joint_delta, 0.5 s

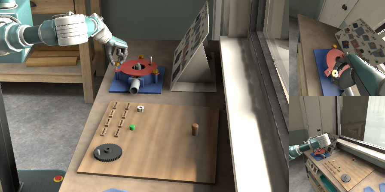R joints 108 30 -110 122 61 -53 69, 459 60 102, 1 1 -100, 80 60 1, 17, tips 15 30 124, 24 63 125, 6 60 126, -11 43 56, -22 41 51. Torso joints 601. Base. Camera 619 -1741 906, -2 88 -47, 100 1 -3

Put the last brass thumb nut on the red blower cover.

R485478504486497514487485t501515496i499493497m500493497r500500500l501500500 B500500500
